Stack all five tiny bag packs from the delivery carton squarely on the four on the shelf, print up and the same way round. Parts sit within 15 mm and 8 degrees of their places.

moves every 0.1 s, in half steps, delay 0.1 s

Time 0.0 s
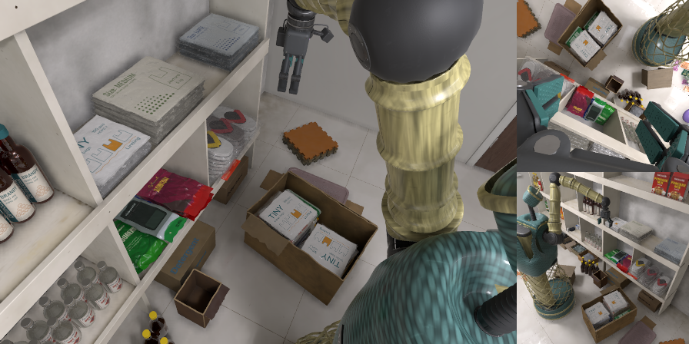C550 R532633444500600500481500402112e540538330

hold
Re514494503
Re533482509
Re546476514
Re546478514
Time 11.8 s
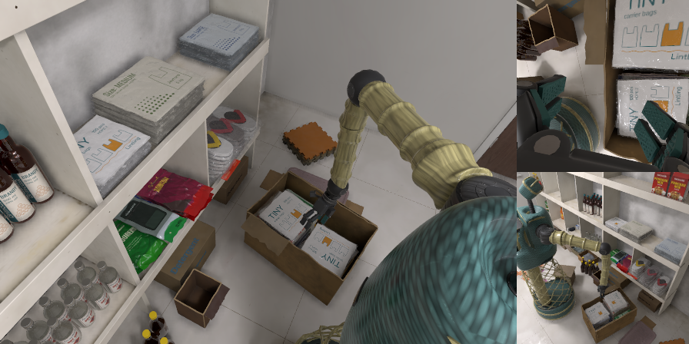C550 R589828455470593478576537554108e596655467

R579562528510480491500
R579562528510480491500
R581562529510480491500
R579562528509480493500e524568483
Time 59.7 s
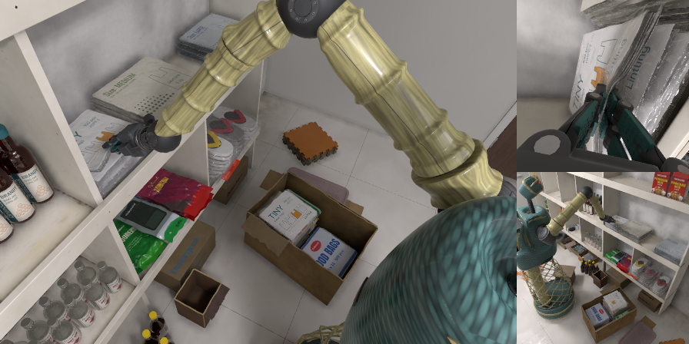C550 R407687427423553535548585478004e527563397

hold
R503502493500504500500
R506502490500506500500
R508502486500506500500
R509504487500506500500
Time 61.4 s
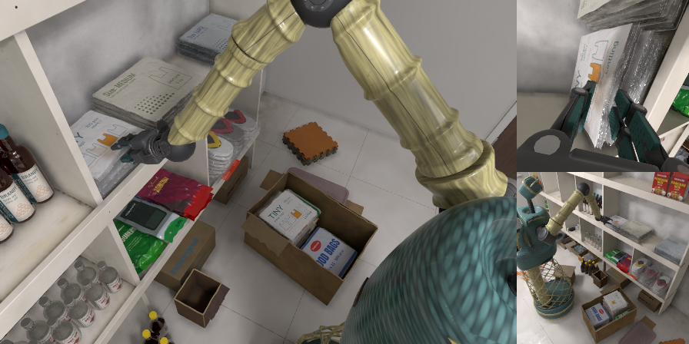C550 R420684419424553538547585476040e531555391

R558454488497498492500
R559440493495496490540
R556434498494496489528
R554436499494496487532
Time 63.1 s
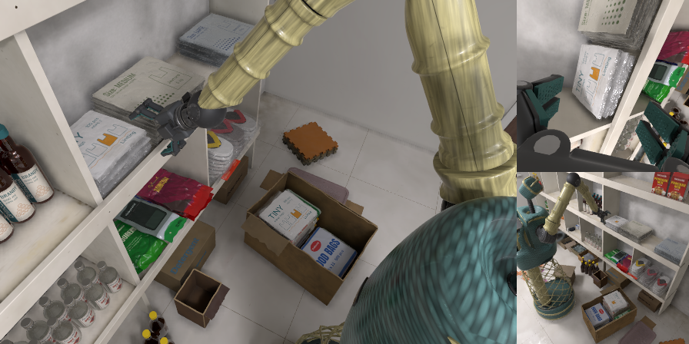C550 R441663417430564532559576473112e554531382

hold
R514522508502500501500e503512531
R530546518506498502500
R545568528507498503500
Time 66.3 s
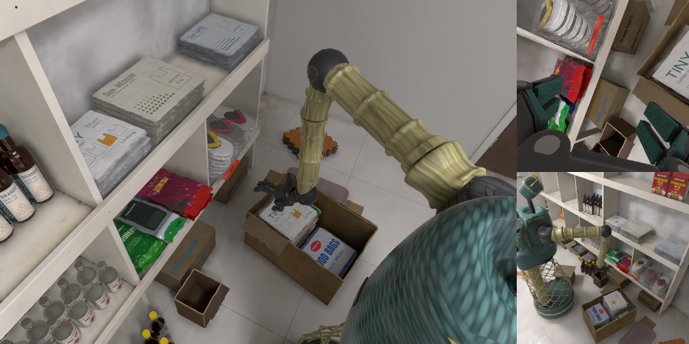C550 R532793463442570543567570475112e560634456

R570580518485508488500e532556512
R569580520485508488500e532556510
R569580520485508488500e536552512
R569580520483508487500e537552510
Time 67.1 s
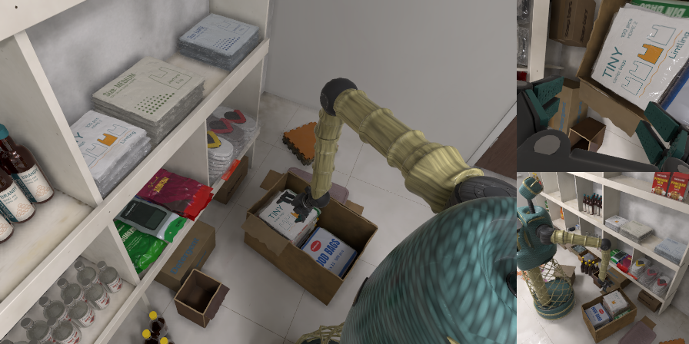C550 R562829473461587531573550453112e576659460

R567580520485510488500e548564499
R567576520487508489500e553562497
R562570517489508489500e549558495
R548550514491508490500e540544496
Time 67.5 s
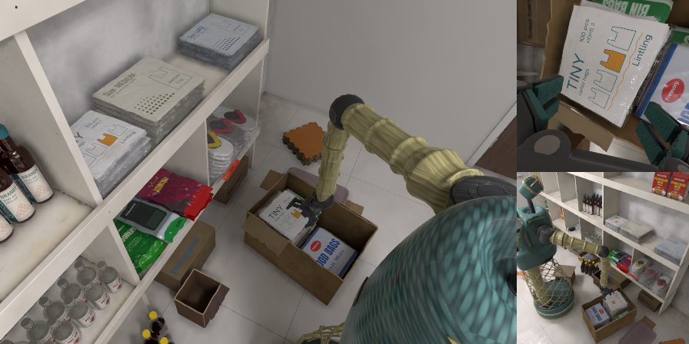C550 R577847477471593523573537443112e587673460

R529532507494504493500
R513512505
hold
R498498499
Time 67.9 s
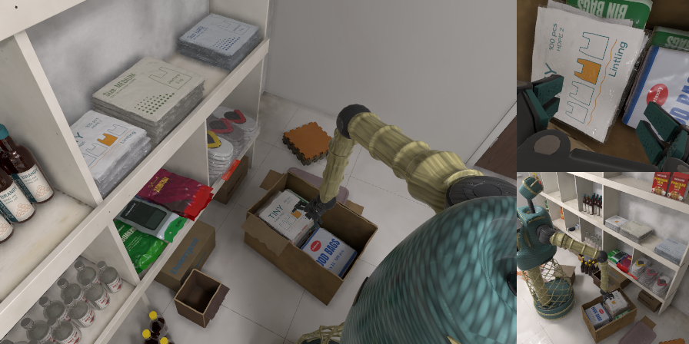C550 R585855479476595520573531439112e594680459

hold
hold
hold
R497524501
R497552503500502500500
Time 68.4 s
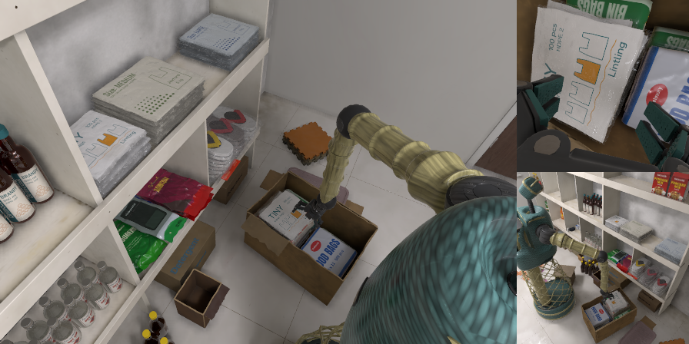C550 R585856480476595520573531439112e594680459

R497566501
R497566503
R497554501
R500538500e517544479
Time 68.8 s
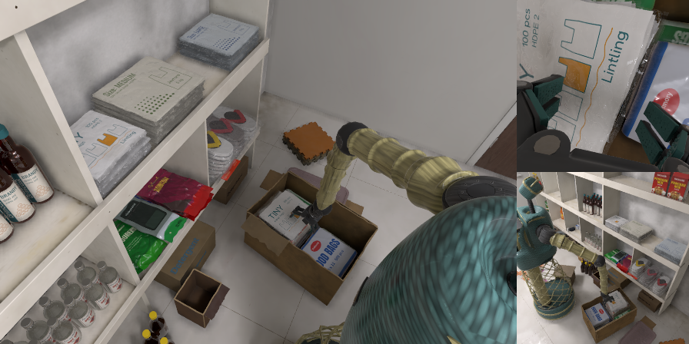C550 R584870480477595520572531438112e596694454

R500520500
hold
hold
hold
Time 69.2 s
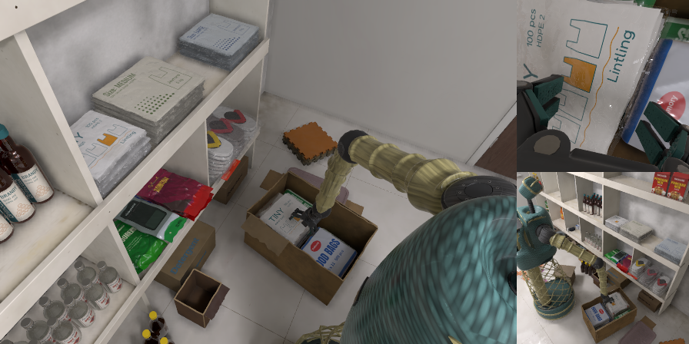C550 R584874480476595520572531438112e598700451

hold
hold
hold
hold
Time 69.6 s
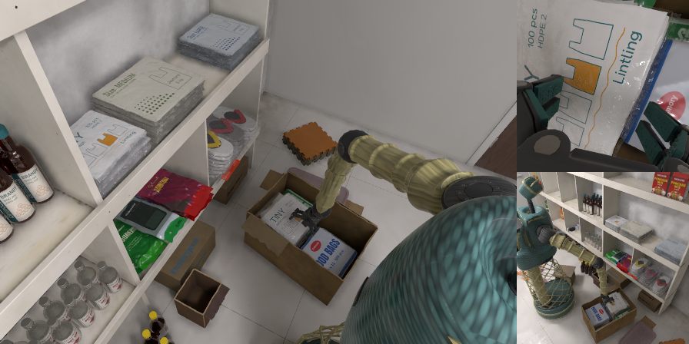C550 R584874480476595520572531438112e598700451

hold
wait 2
R514512492
R525522486
R525524486
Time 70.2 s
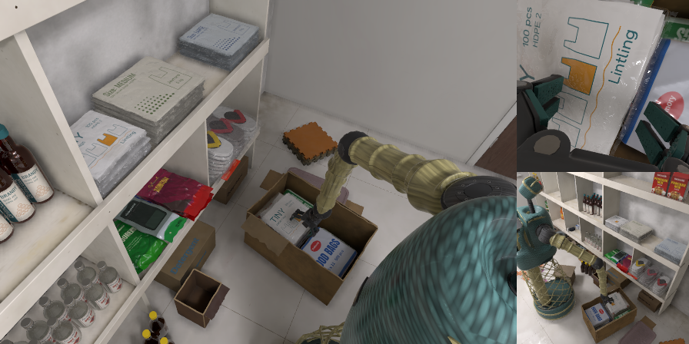C550 R586876479477595520572531438112e598701450

R518520488
R520512482
R530506473
R532504472
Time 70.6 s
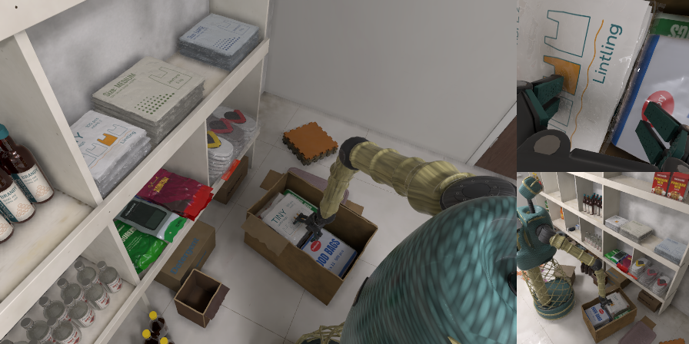C550 R590879476476595520572532438112e600705448

R528504477
R517502483e510500502
R507500494e507500503
hold
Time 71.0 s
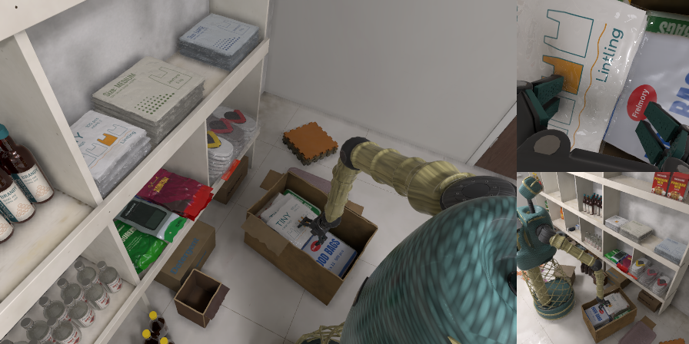C550 R595879472476595520572532438112e601705448

hold
hold
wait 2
R500488500
R497478501500500500500
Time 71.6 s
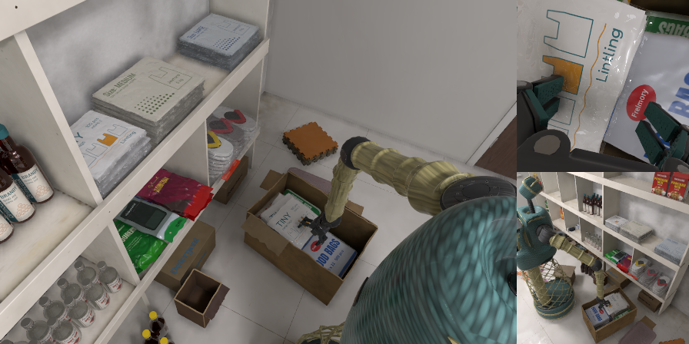C550 R595879472476595520572531438112e601705448

R485484511506498507500
R472500522513496516500
R473510520519498522500
R481514516522500528500
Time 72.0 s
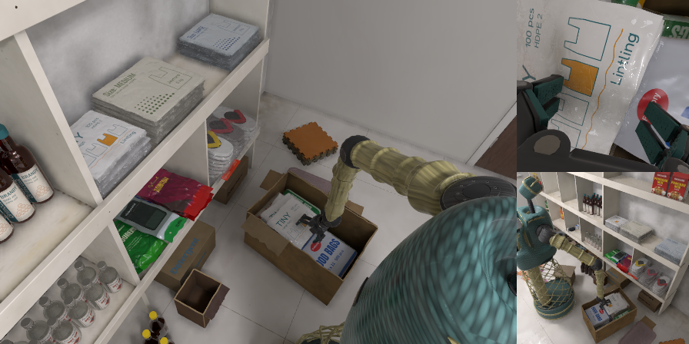C550 R591877475468591526570541442112e601704449

R484514513523500528500
R484512513523500528500e530556462
R481506516520500525500e526548465
R481500516516500519500
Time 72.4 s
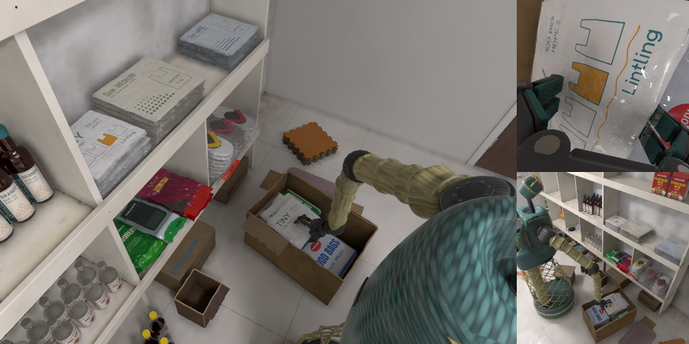C550 R588880478451578540560563450112e605715442

R485478511512500513500
R494456504509500510500
R496442505507500509500
R495444502507500509500
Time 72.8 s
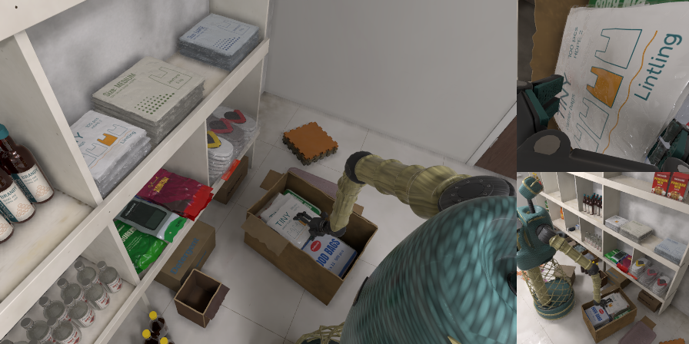C550 R585874480444570546554572456112e607716441

R489448511509500510500e513468527
R484456513510500513500
R490472509
hold
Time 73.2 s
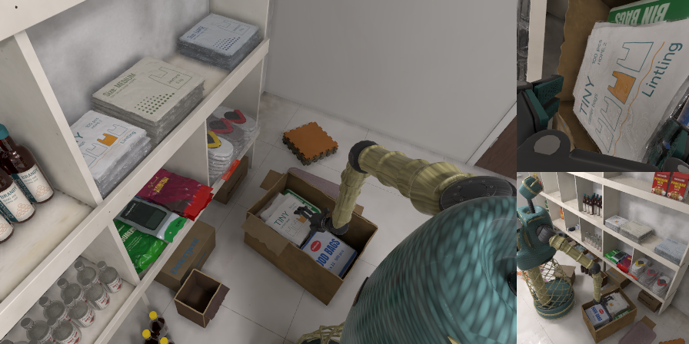C550 R583864482440562550548578460112e609708447

hold
R500500500500498500460
R500498500500500500460
R500498500500500500460
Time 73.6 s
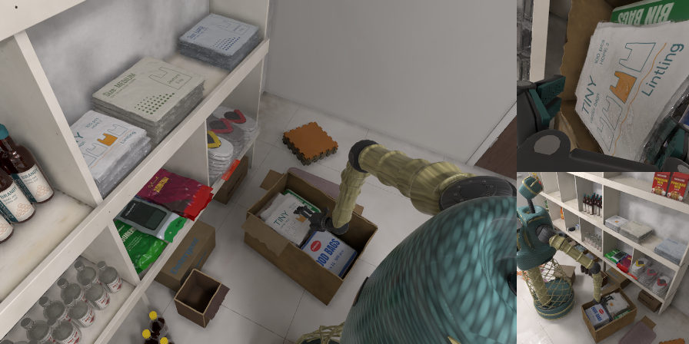C550 R583863483439562550548579461101e609708448

R498498499500500500460
R500500500500500500460
R500500500500500500460
R500498500500500500468
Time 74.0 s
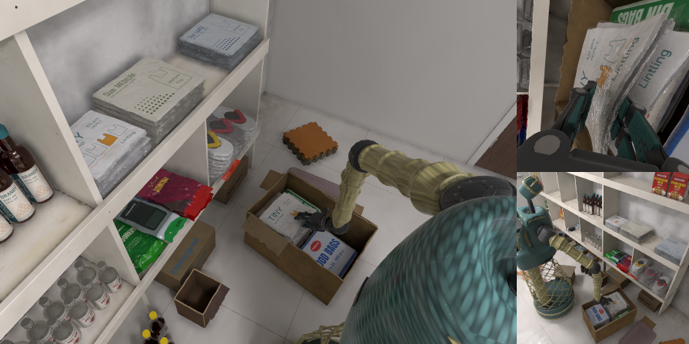C550 R583863483439562550548579461018e609708448

hold
hold
hold
R500496500
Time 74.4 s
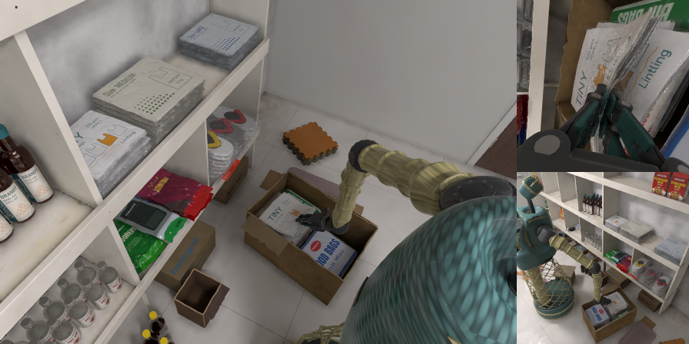C550 R583863483439562550548579460002e609708448

R495476502
R492450503
R496426505499500497500e514422548
R499408502497498497500e520404555
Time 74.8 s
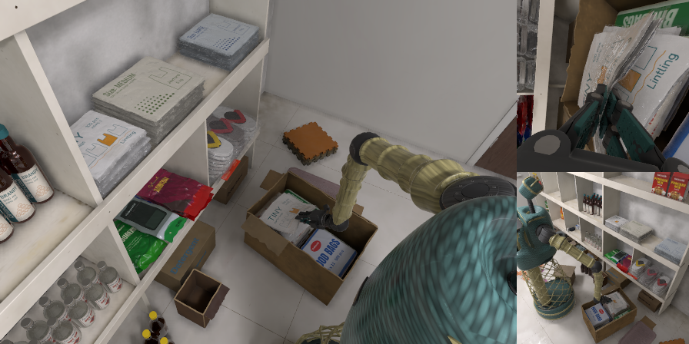C550 R582856483440562550548578460003e609702451

R500398500495498496500e529392554
R501394498495500496500e537390549
R501390498495500496500e544388543
R501392498495498496500e546388535
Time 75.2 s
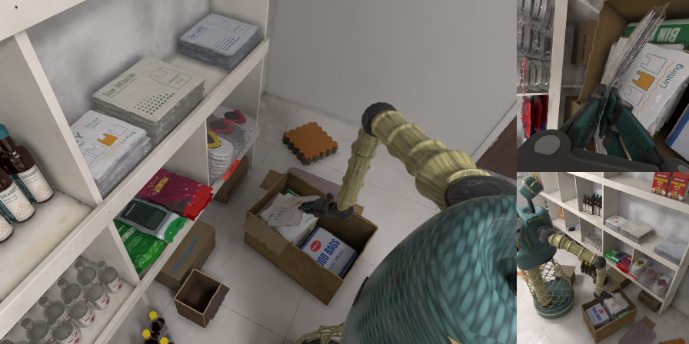C550 R582834483442566548551575458003e615679463

R501396498497498497500e546398526
R497398497497498497500e550400519
R484402492e546408514
R471404487498498499500e538416508
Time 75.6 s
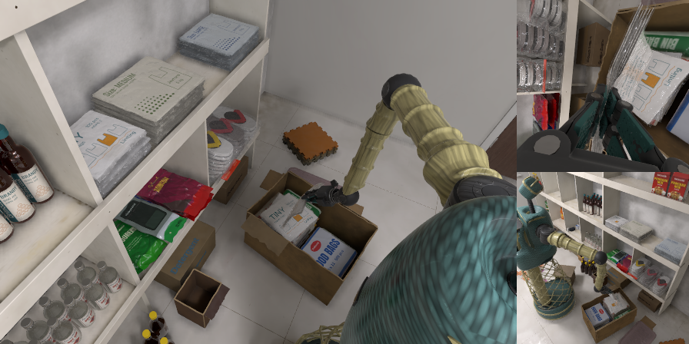C550 R581812483444570546554572456003e625656469

R454412476e515424506
R437424469500496500500e492442503
R448450474502496501500
R478478489
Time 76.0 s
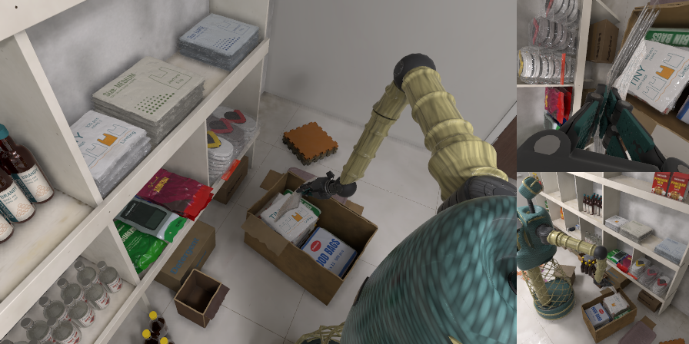C550 R571795477444570544555571457003e629639470

R498496499
R502500501
hold
hold
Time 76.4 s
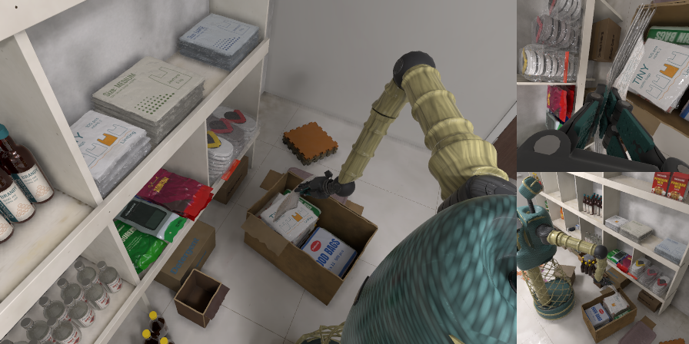C550 R570794477444570544555572457003e628637470

R499496497
R497496497
hold
hold
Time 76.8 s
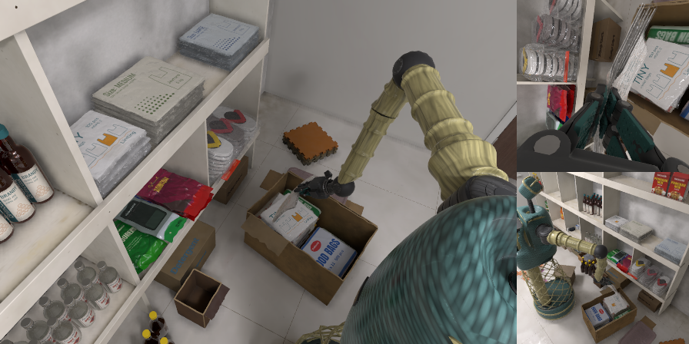C550 R569794476444570544555572457003e627637470

hold
hold
hold
hold
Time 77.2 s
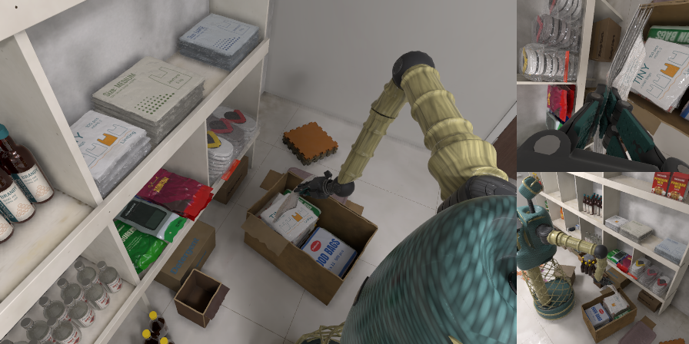C550 R569794476444570544555572457003e627637470

hold
R466472483501498503500
R430450464503496503500
R416440457503496503500
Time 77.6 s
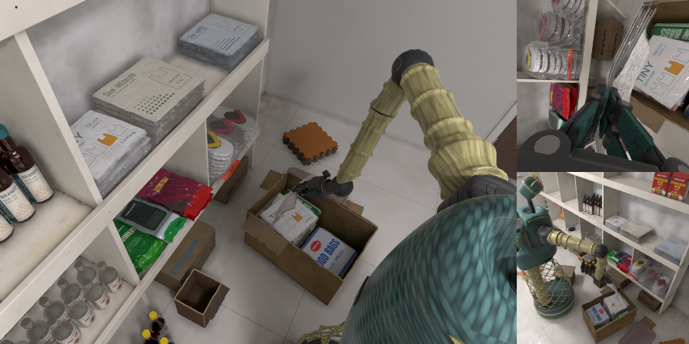C550 R564790474442569544555572458003e626636471

R416440457503496503500e460464499
R418440458503494503500e460466498
R417442459503494503500e450464496
R416444461503494503500e445464494
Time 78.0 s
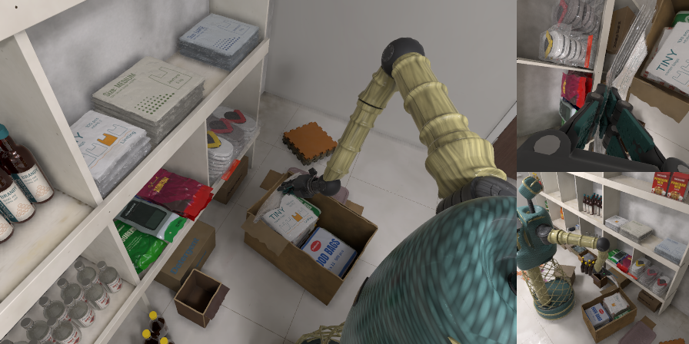C550 R546777465440567543555574461003e615628470

R417444459503494503500e445464492
R417440459502496505500e446464490
R420440458502496505500e447464488
R421438459503494503500e446458485
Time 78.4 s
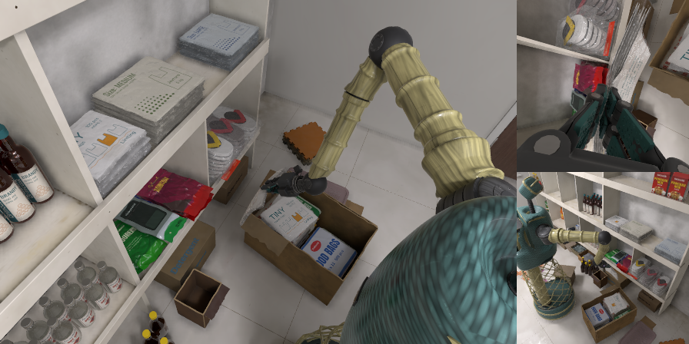C550 R528765456437565542554576464003e603620469

R421438459503494503500e448456484
R423436460502496505500e451458481
R425432460502496505500e456452481
R427428461503496503500e456452476
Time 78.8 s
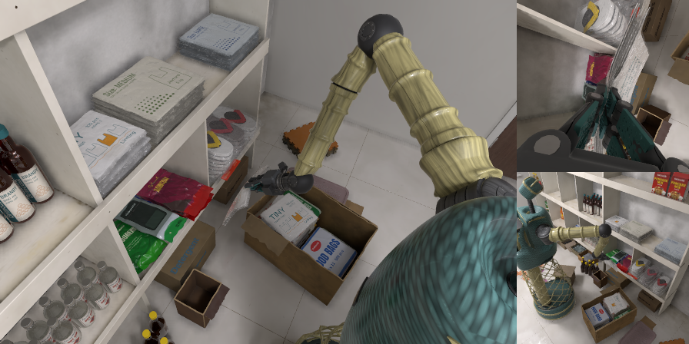C550 R509750447433563540554578468003e588608464

R429428462503496503500e458448475
R431428463502496505500e461448474
R433424463502496505500e464444471
R435420462504496506500e468444471
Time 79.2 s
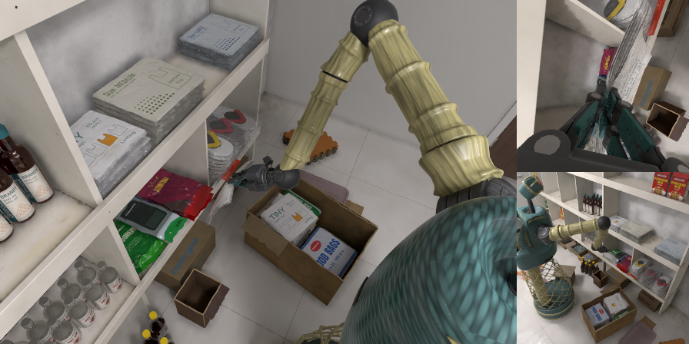C550 R496736440431561539553580470003e581599459

R439418464504496506500e474442468
R440416466502496507500e480438469
R444414468502496507500e483438466
R448410469504496506500e487438463
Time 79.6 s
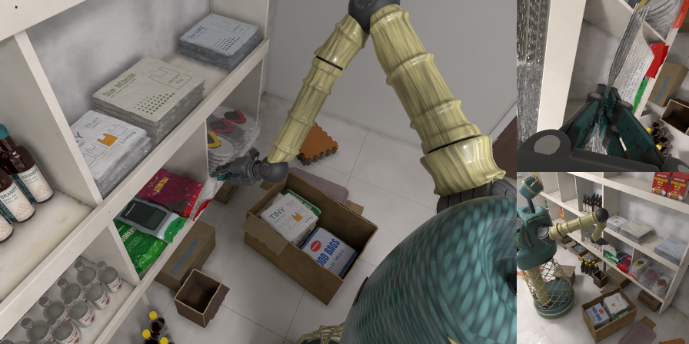C550 R483718432427557538550582473003e575586452

R450410468504498506500e491438462
R452408469504498506500e495438462
R456406470503498508500e500436461
R460404472503498508500e505434459
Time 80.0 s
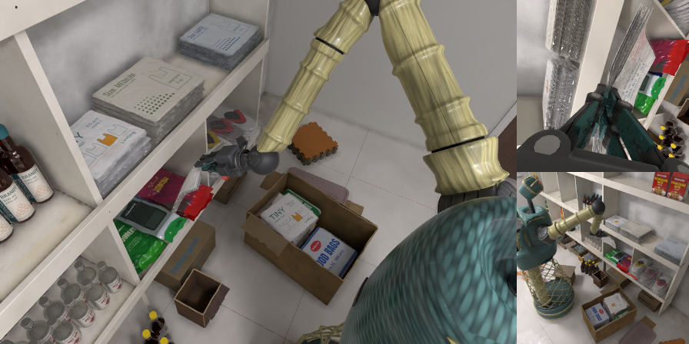C550 R471696425424552538547585477003e573568442

R463402473503498508500e510436459
R465400474503498508500e514436458
R467400474503498508500e517438457
R467402474503498508500e517440455
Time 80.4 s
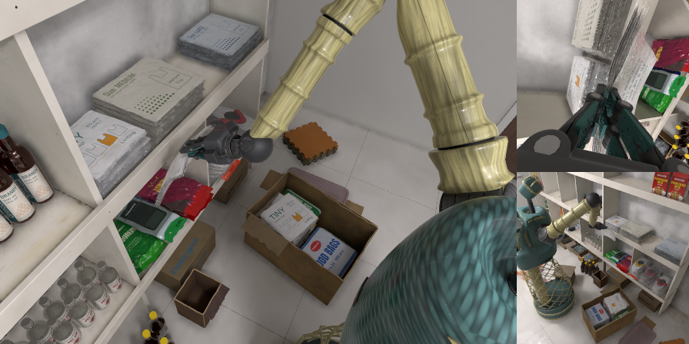C550 R464677419421548538543588479003e575557434

R464402476504498506500e518444453
R457402479504500506500e514448454
R450404485503500508500e507454453
R441412492503498508500e500462455
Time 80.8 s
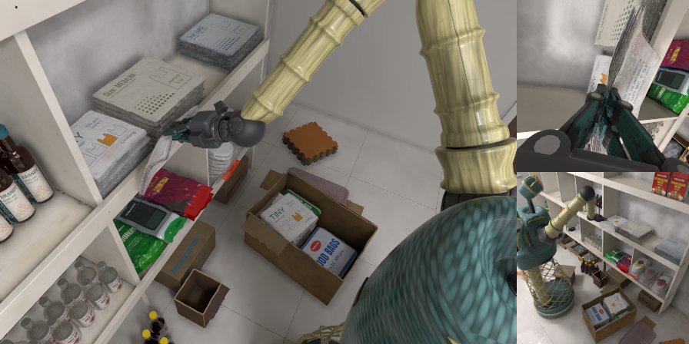C550 R455656415419544538539590481003e578544424

R432420497503498508500e492472460
R421428504503498508500e479482466
R414440512504500506500e468492471
R408454522502500505500e459506480
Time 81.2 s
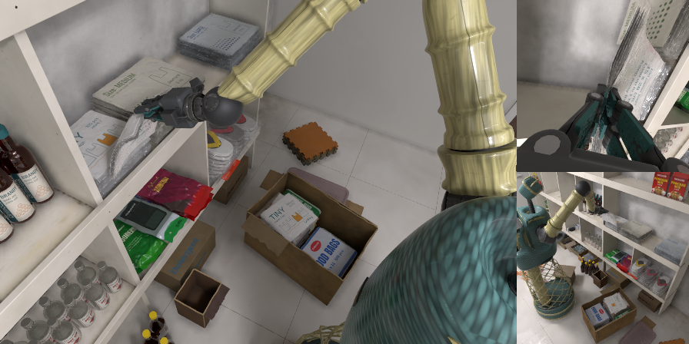C550 R439639415416539538535592484002e576537415

R406468528502498505500e449516487
R403482535502498505500e441526492
R403494540e437536497
R402502542501500503500e434542498
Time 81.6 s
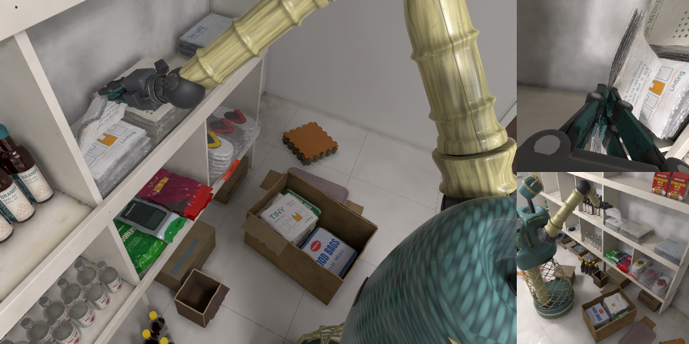C550 R418633422415537538533593485002e565539410

R404506542e432546497
R406508543503500503500e432550497
R405508545e431552495
R407508546500500504500e432556493
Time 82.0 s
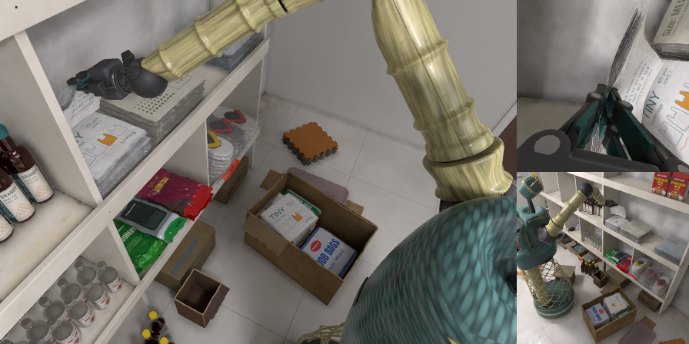C550 R397634431415536539533593486002e550549408

R411508541e434556487
R429506533e447548488
R452502524e462536492
R478500513e480522501
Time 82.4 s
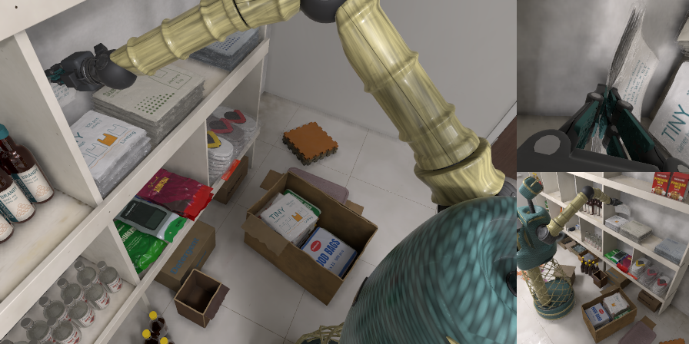C550 R379636439414535538532594485002e535559404

Re494508504
R502500501
hold
hold
